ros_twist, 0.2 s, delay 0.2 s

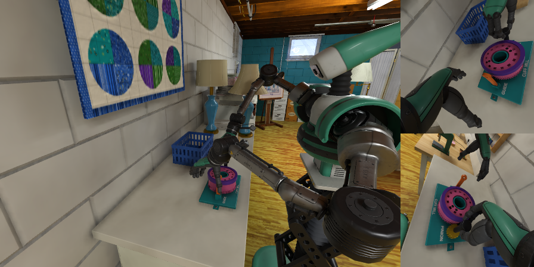R 419 -29 109, 0 2 -100, 46 89 1, 24, tips 16 29 124, 24 67 125, 6 68 126, -10 43 56, -22 42 51. L 448 217 134, 0 1 -100, -77 63 1, 96, tips 15 17 120, 21 -111 122, 4 -112 123, -12 -112 118, -28 -109 99. Base. Camera 303 800 548, 28 -90 -34, -96 -29 -1

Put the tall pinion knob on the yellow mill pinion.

right_twist: {linear: {x: -0.001, y: 0.004, z: 0.000}, angular: {x: -0.02, y: -0.03, z: -0.50}}
right_gripper: {position: 0.009}
right_thumb: {thumb_x: 0.000, thumb_y: 0.000, thumb_z: 0.000}
right_index: {index_x: 0.000, index_y: 0.000, index_z: 0.000}
right_middle: {middle_x: 0.000, middle_y: 0.000, middle_z: 0.000}
right_ring: {ring_x: 0.000, ring_y: 0.000, ring_z: 0.000}
right_little: {little_x: 0.000, little_y: 0.000, little_z: 0.000}
left_twist: {linear: {x: 0.000, y: 0.000, z: 0.000}, angular: {x: 0.00, y: 0.00, z: 0.00}}
left_gripper: {position: 0.096}
left_thumb: {thumb_x: 0.000, thumb_y: 0.000, thumb_z: 0.000}
left_index: {index_x: 0.000, index_y: 0.000, index_z: 0.000}
left_middle: {middle_x: 0.000, middle_y: 0.000, middle_z: 0.000}
left_ring: {ring_x: 0.000, ring_y: 0.000, ring_z: 0.000}
left_little: {little_x: 0.000, little_y: 0.000, little_z: 0.000}
cmd_vel: {linear: {x: 0.000, y: 0.000}, angular: {z: 0.00}}
